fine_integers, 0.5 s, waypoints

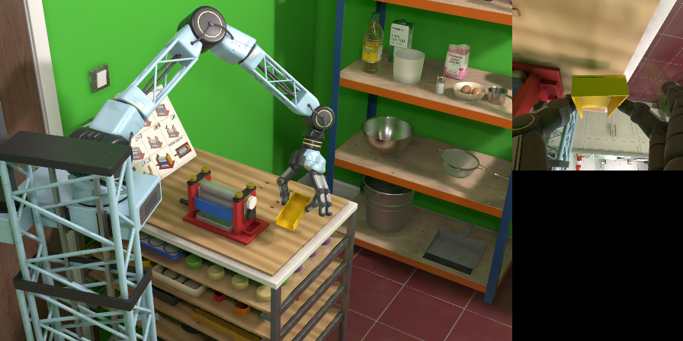R 478 -446 116, -48 11 -87, -20 -98 -2, 56, tips 0 -41 176, 30 98 175, 0 39 178, -30 96 176. Base. Camera -1364 -823 1347, 83 23 -51, 27 -96 0
47793,-44557,11649,-29573,2967,7808,5580,0,-4052,17555,3034,9833,17489,0,3858,17759,-3034,9623,17560,0,0,0

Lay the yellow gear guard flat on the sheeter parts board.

41529,-43226,12664,-30037,615,917,4081,0,-1989,17059,3034,9547,17583,0,856,16864,-3034,9459,17647,-3,0,-5
